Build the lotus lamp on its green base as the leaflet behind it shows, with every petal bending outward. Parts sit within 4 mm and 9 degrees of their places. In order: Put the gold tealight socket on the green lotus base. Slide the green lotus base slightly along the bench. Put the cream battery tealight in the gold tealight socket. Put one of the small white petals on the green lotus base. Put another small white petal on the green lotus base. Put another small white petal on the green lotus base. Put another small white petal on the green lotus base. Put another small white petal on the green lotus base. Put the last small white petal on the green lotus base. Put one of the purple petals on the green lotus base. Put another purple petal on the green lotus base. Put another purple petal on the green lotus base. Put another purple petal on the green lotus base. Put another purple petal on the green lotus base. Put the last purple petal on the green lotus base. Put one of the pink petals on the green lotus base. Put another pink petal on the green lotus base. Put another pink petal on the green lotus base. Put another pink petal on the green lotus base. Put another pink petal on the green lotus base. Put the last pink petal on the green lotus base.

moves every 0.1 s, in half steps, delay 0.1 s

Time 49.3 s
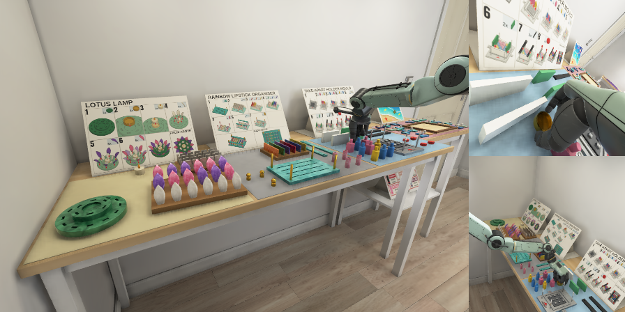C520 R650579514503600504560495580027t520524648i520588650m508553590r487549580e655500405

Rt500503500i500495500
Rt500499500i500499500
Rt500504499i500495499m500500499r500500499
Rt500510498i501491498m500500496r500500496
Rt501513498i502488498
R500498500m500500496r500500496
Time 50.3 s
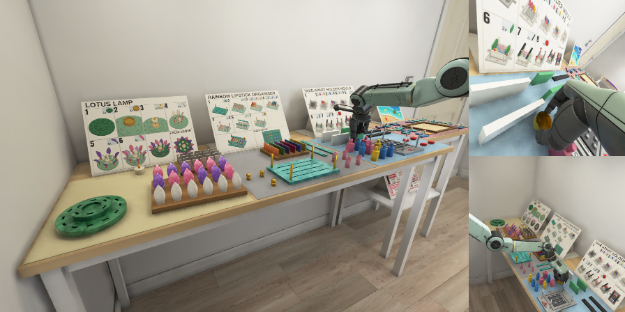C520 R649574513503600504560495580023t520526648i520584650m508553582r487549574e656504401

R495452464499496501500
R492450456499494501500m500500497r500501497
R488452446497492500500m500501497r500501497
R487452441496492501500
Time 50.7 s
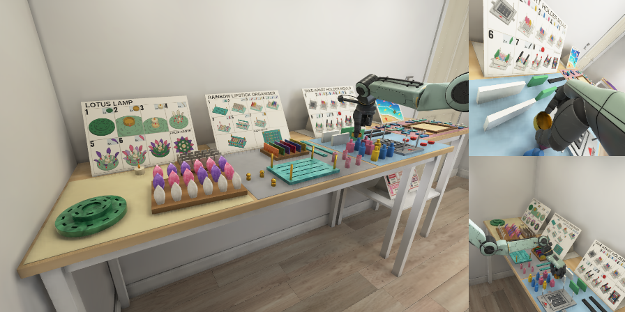C520 R648562504502600504556496583023t520526648i520584650m508553578r487550570e658513391

R486450434496490501500
R485450424496488501500m500500499r500501499
R485456421494490503500
R486466429496490501500
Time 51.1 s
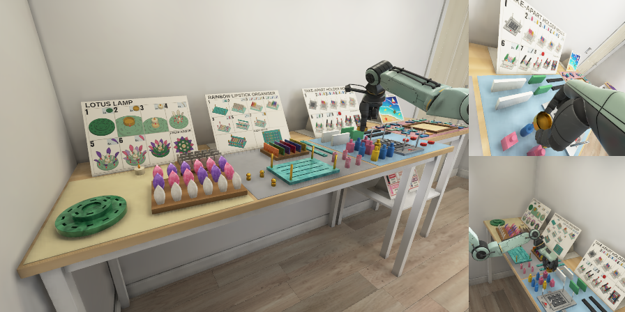C520 R644551489501600502550498587024t520526648i520584650m508554576r487551568e660520379

R488484446496492501500
R492508467496496501500
R495518486497498500500
R499512496
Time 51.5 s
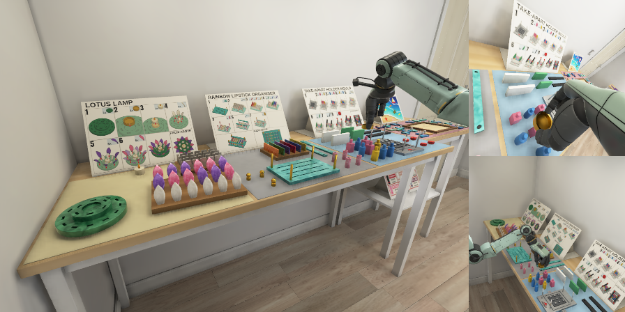C520 R642550478500600501545499589023t520526648i520584650m508554576r487551568e661523373

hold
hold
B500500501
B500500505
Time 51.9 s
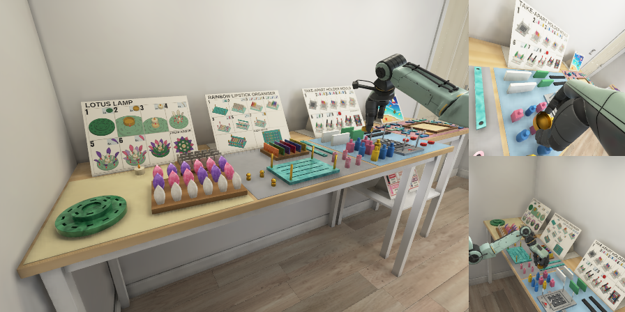C520 R642550478500600500545500589023t520526648i520584650m508554576r487551568e661523373

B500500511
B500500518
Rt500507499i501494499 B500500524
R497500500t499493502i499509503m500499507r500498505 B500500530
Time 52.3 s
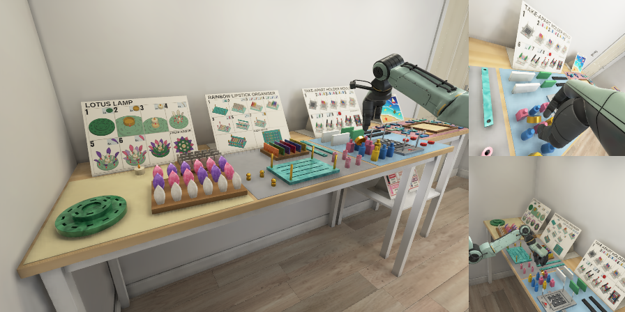C520 R635550476500600500542500591006t521538647i522572647m508554576r487551568e658523372

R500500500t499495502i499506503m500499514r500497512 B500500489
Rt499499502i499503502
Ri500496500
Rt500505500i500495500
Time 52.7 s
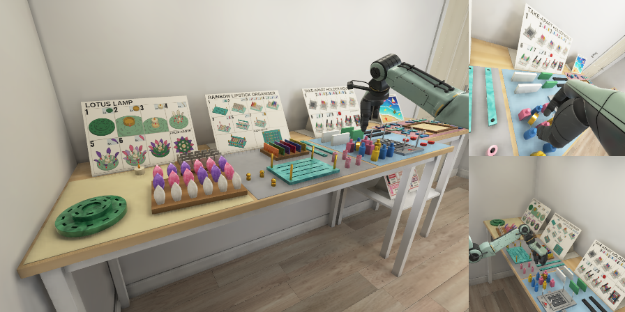C520 R637550477500600500542500591010t520535649i521577650m508552589r487548579e659523372

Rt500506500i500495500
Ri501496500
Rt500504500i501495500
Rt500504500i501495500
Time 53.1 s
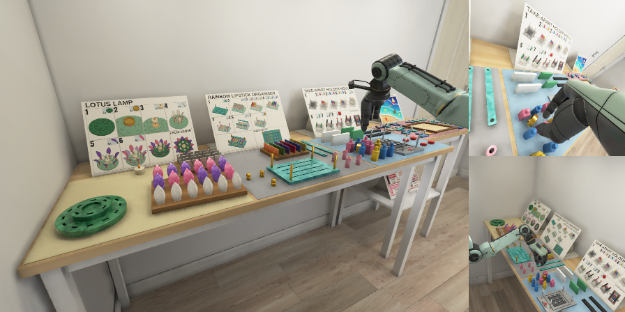C520 R636550477500600500542500591002t520541649i521571650m508553589r487548580e659523372

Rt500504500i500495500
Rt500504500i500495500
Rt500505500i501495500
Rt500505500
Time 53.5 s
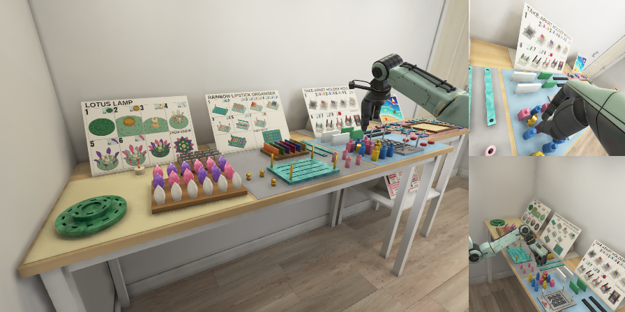C520 R637550477500600500542500591000t520546649i522565651m508553589r487548580e659523372

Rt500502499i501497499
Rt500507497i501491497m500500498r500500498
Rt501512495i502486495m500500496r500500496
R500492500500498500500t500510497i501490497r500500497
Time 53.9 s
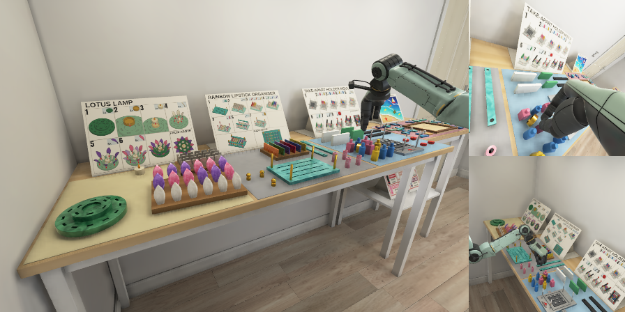C520 R637550477500600500542500591000t520548648i523563650m508553588r487549579e659523372

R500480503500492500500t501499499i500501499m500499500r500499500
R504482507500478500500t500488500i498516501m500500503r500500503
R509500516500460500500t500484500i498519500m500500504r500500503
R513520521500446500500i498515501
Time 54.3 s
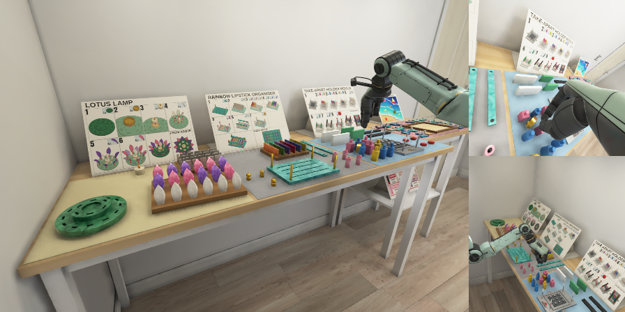C520 R637548478500600500530500595000t520543648i522570650m508552588r487548578e661523373

R512532524500438500500i499507500
R514538525500436500500
R512548524500438503500
R511552522500444503500
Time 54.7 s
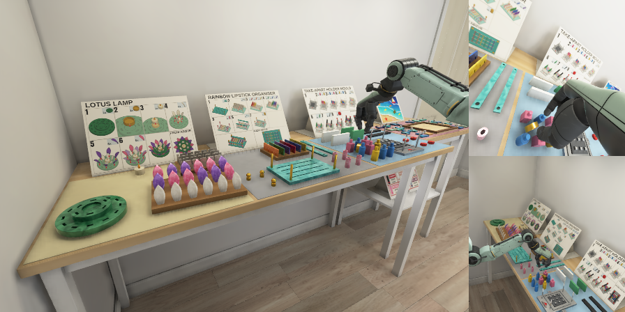C520 R640555483501600499484501599015t519532648i520580651m508553590r487548579e667523375

R509546516501462502500
R505538506501482502500
R502522499501494502500
R499506498
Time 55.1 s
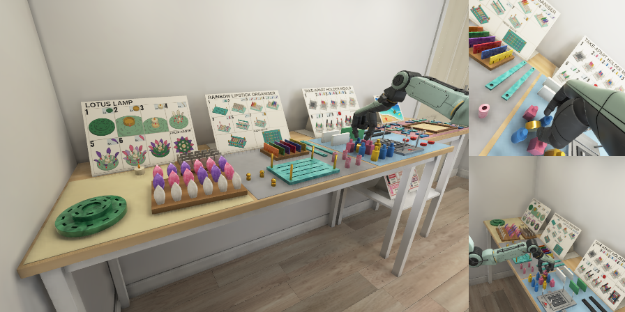C520 R642565486500600499460501592016t519532648i520581651m508553590r487548579e669522376

R500500500
hold
R500502500
R497510500
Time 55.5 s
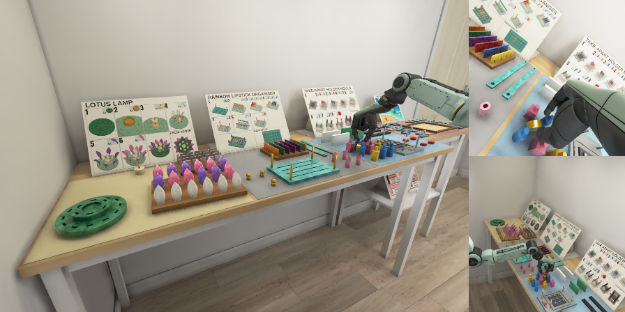C520 R642565486500600500460500592016t519532648i520581651m508553590r487548579e669522376

R496518501
R497522500
R500524500
R500524500
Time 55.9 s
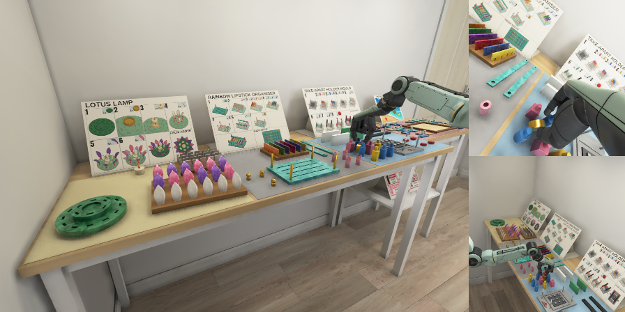C520 R641569486500600500460500592016t519532648i520581651m508553590r487548579e669523376

R500522500
R500512500
hold
hold
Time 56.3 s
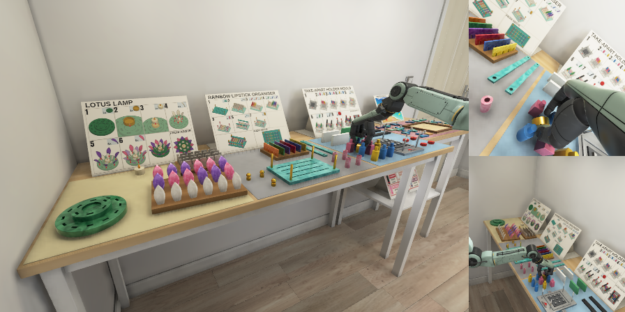C520 R641572486500600500460500592016t519532648i520581651m508553590r487548579e669523376

Rt500503501i500496500
Rt500504501i500494500
Rt500505500i501494500
Rt500506500i501493500
Rt500506500i501494500
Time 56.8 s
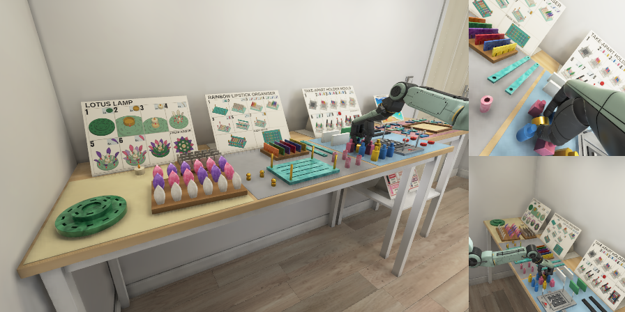C520 R641572486500600500460500592009t519536649i521575651m508553590r487548579e669523375

Rt500505500i501494500
Rt500505500i501493500
Rt500503499i500495499m500500499
Rt501507498i501492497m500500497r500500498
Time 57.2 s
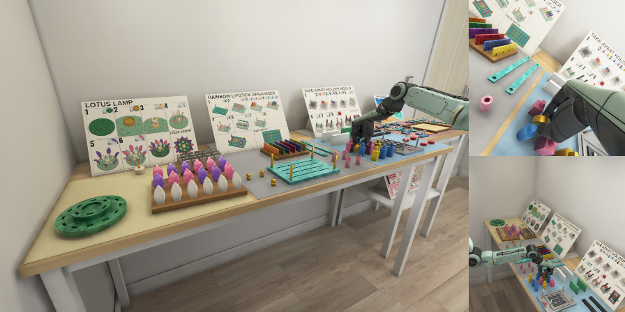C520 R641572486500600500460500592002t519540650i522570652m508553590r487548579e669523375

Rt501511496i501490495m500499496r500500496
R500498500t501511496m500500496
R500494500t501512496i501492497m500500496r500500496
R498490501i501495499m500500496r500500497
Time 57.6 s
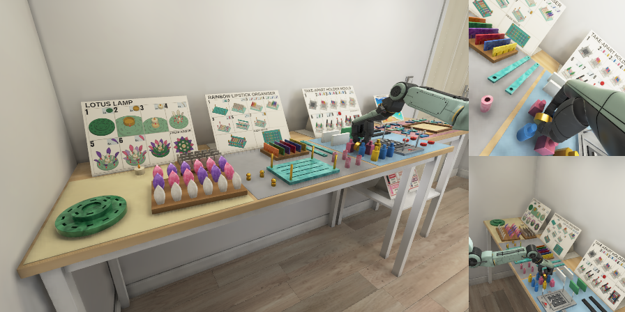C520 R641572486500600500460500592000t520543648i522563648m508552586r487548576e669523375

R498488501t501509498m500500496r500500497
R498490501m500500496r500501497
Rm500500496r500501497
hold
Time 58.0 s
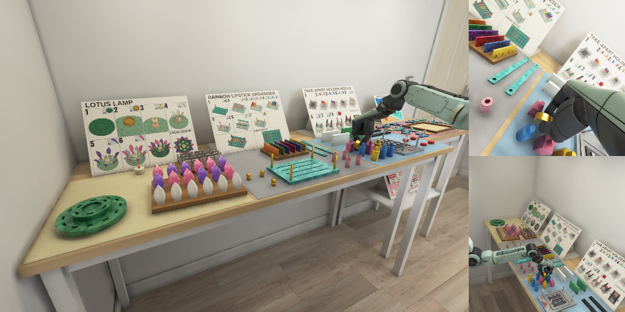C520 R641571486500600500460500592000t519544648i523564649m508553580r487549572e669523376

Rt502509497m500500497r500501497
hold
R500492503m500501498r500501498
R500482503
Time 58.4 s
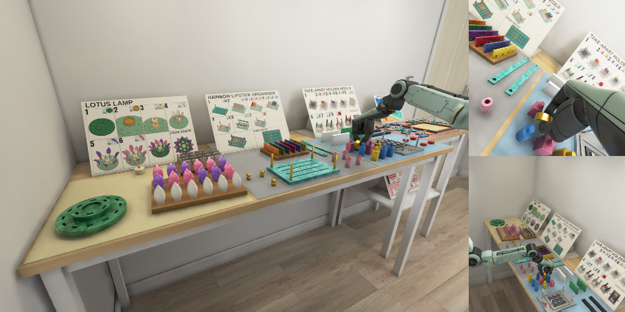C520 R641570486500600500460500592000t520544648i523564649m508553577r487550569e669523376

R500474500m500501499r500502499
R500468500
R498464501
R498458501
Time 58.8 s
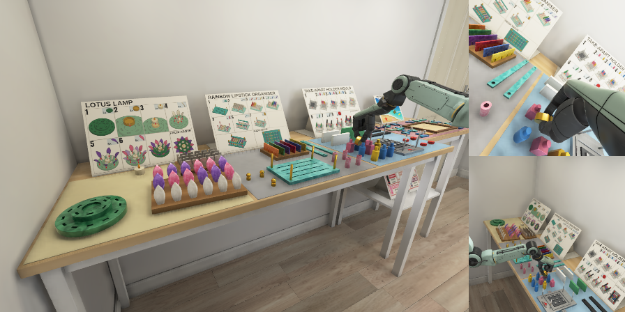C520 R641564486500600500460500592000t519544648i523564649m508554576r487552567e669522377

R494460502501500502500
R488468508507500505500
R476480512512502508500
R463496518519504513500
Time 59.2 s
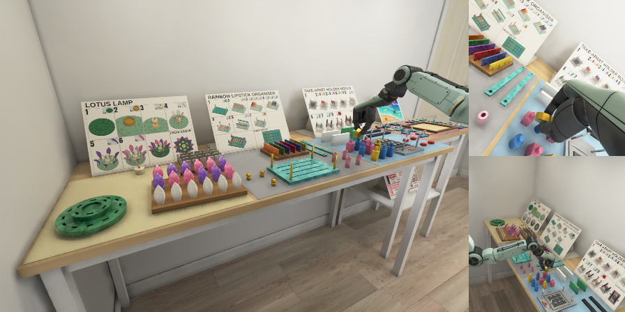C520 R639556488497600504461495592000t520544648i523564649m508554576r487552567e669522377

R451512523526502515500
R443524525528502518500
R442532528531504518500
R444542527531504518500
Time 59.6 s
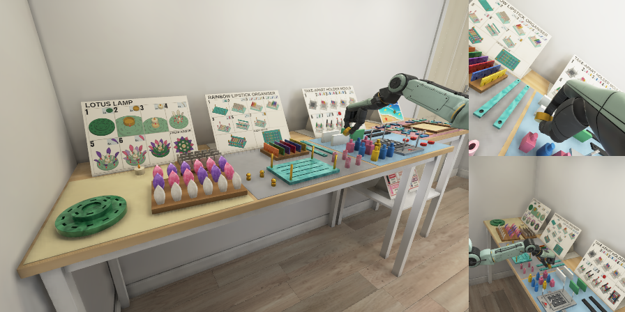C520 R627559494486596523465474590000t520544648i523564649m508554576r487552567e667524372

R450546522527502516500
R462548517522502513500
R476548512515502508500t503509498
R487542506510500505500
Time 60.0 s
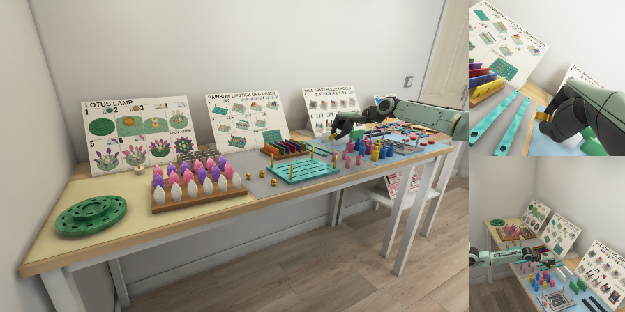C520 R617569500477589539470455584000t520544648i523564649m508554576r487552567e665524371

R496532501
R500522500
R500512500
R500506500
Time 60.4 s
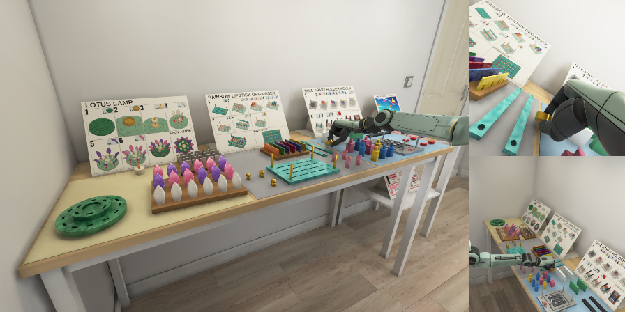C520 R616575500476587542470452583000t520545648i523564649m508554576r487552567e665524372

hold
hold
hold
Rt501505499i500497499
Rt500501500i500499500
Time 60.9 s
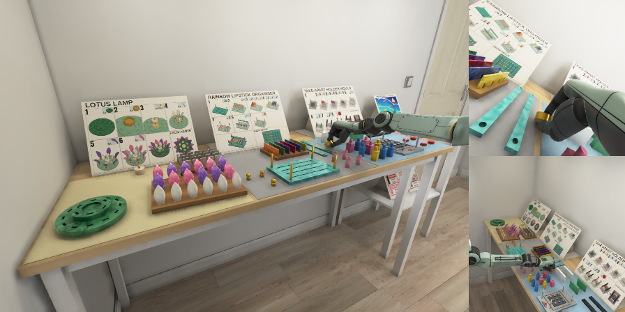C520 R616576500476587542470452583000t520545648i523564649m508554576r487552567e665524372

Rt500499500i500501500
hold
Rt500499500i500501500
Ri500501500
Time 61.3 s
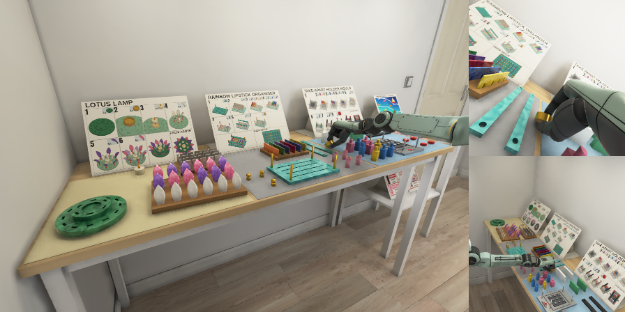C520 R616576500476587542470452583000t520543648i522566650m508554576r487552567e665524372

Rt500496500i499505500
Rt500491500i498510500m500498504r500498505
Rt500492500i498510500m500497506r500496508
Rm500499508r500497508
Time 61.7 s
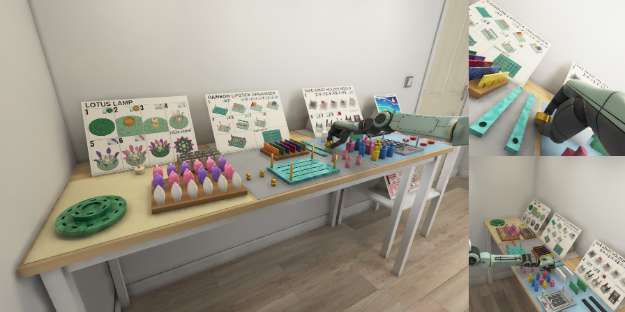C520 R616576500476587542470452583006t520537649i521572649m508552578r487551570e665524372

Rm500500505r500499506
Rm500500503r500500505
R502498496499500498500i500501500m500500503
R505496490495500497500
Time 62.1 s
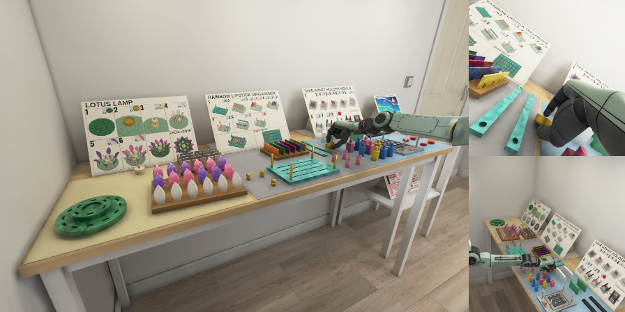C520 R616576500476588542470452583012t520534649i521577650m508551585r487549578e665524371

R507494486490500495500m500500503
R508492485489500493500m500500503
R508490485488500492500
R508486488484500490500t500501500m499501502
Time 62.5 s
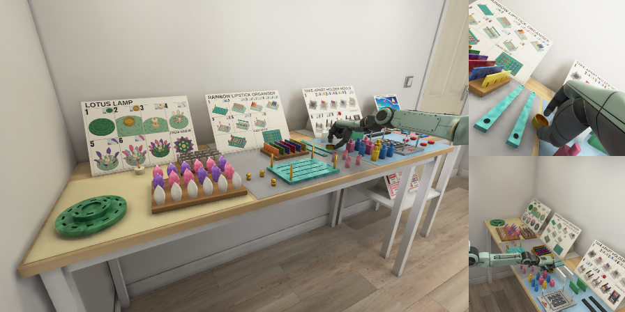C520 R618575497480591536468460586012t520534649i521578650m508551588r487549579e665525370

R506484492484500490500
R503480497484500490500
R498478501485500489500t499496500i499504500
R494476505491500487500t500492500i499507500
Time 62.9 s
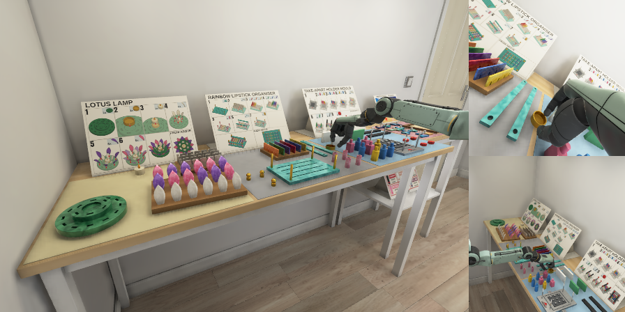C520 R619571495487596524466473590012t520535649i521578650m508552590r487549579e664523373

R489482509493500477500t500489500i499510500
R482494518490500461500t500488500i499511500
R478504521489500457500t500490500i499510500
R483508517493500464500
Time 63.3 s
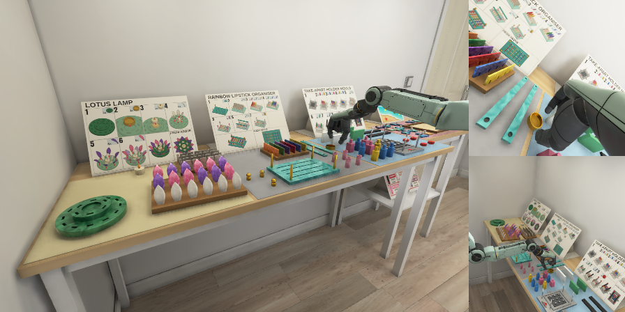C520 R617569497508598517462487591030t519522649i520590650m508552590r487549579e656518382

R489508509497498479500i500503500
hold
R502498499500500497500
hold
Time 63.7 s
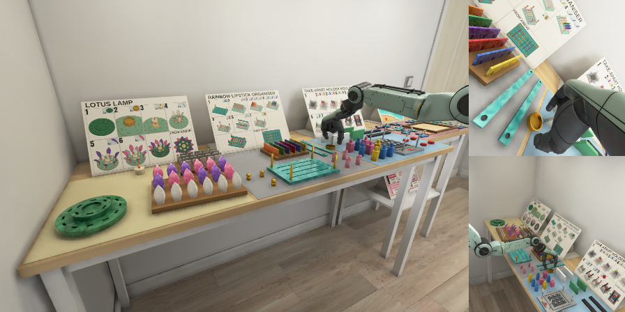C520 R616570499522596515460495591037t519518649i520595650m507552590r487549579e653515385

hold
R498512504498490501500
R498520507498480501500
R499524508501476502500
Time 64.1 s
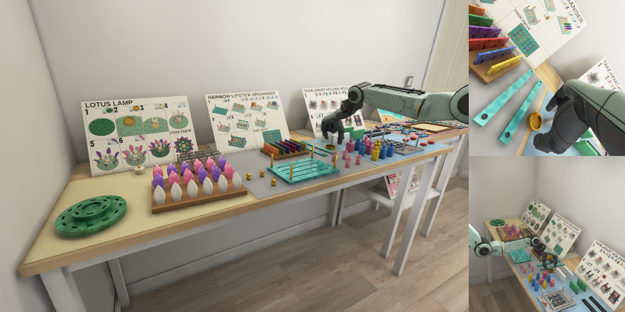C520 R616572500521596515455496589037t519518649i520595650m507552590r487549579e654515386

R501526507501478502500
R501528504
R500526500t500503500i500499500
R499516498t500506500i500495500
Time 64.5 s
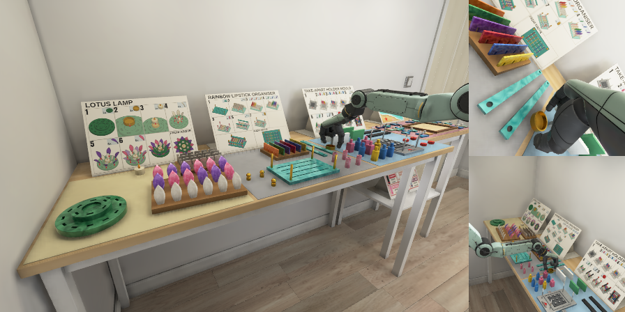C520 R616577501519597518445495583037t519518649i520595650m507552590r487549579e655514388

hold
Rt500505500i500495500
R500500500500498500500t500504500i500495500
hold
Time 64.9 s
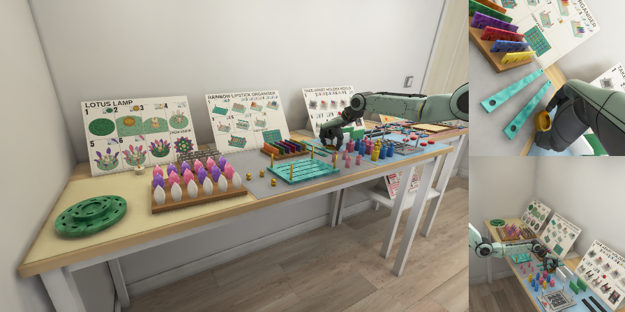C520 R615579501519597518445495583028t519524649i520590650m507552590r487549579e655514388

Rt500504500i500496500
Rt500504500i500496500
Rt500504500i500496500
Rt500503499
Rt501509498i501491498m500500497r500500497
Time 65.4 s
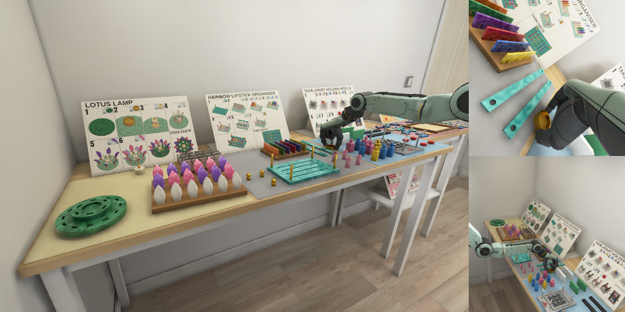C520 R615579501519596518444495583023t519527649i520587650m508552590r487549579e655514388

Rt501515496i502484496m501500496r500500496
R500496500
R502484499t501516497i502484497m500500496r500500497
R503466497500502500500m500500496r500500497
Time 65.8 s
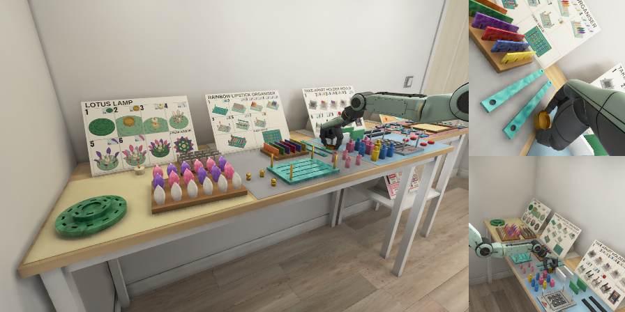C520 R615578501519597518444495583022t519528648i520585650m508552586r487549576e655514387

R514446486497506503500m500500496r500500497
R526432472494512508500m500500496r500501497
R540428458491516511500m500500496r500501497
R551430449488520513500
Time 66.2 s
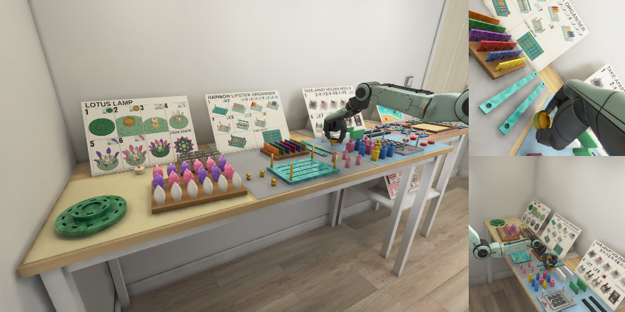C520 R619565496516598515450495586022t519528649i520585650m508552581r487549572e659518382

R559432442486524514500t502516496m500501497r500501497
R563434438485526516500
R557450444486524514500
R545470454489518512500m500501498r500501498
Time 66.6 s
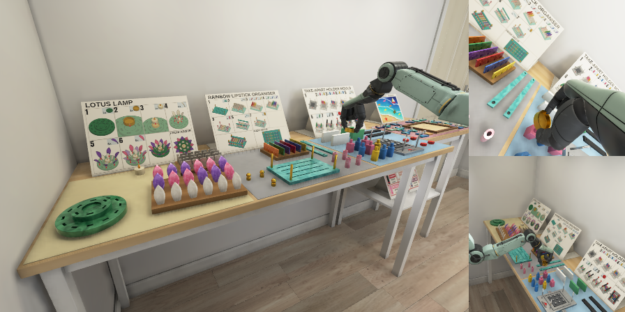C520 R632550483505600504467498594022t519528648i520585650m508553577r487550569e665523374

R529494470494512508500
R515514487495506504500
R505518496
R502508499499502498500
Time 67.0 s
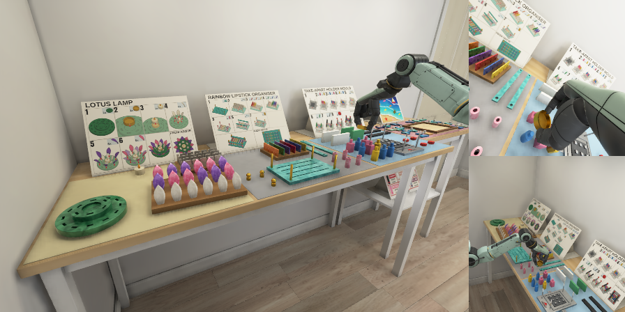C520 R637550477500600500474500596022t520528648i520585650m508554575r487551567e667525371

hold
hold
hold
B500500502
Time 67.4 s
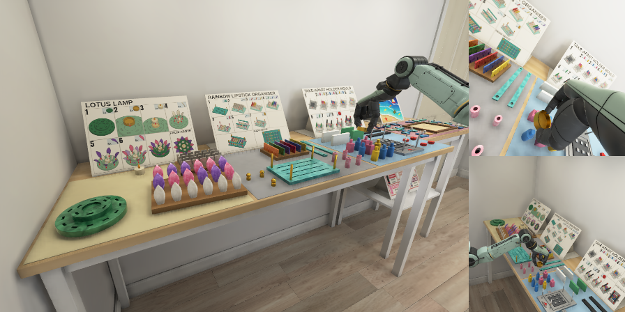C520 R637551477500600500474500597022t520528648i520585650m508554575r487551567e667525370

B500500507
B500500514
B500500521
B500500527
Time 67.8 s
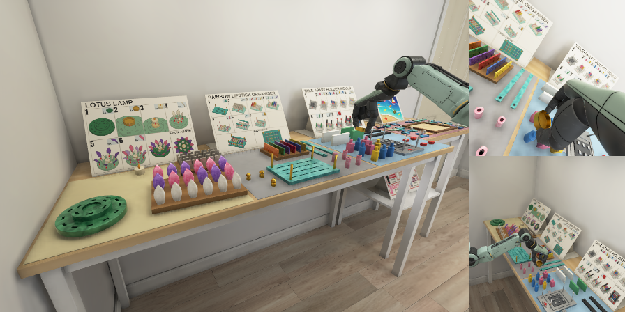C520 R632551475500600500472500596022t520528648i520585650m508554575r487551567e665525370

R497500500 B500500533
B500500539
B500500544
B500500548
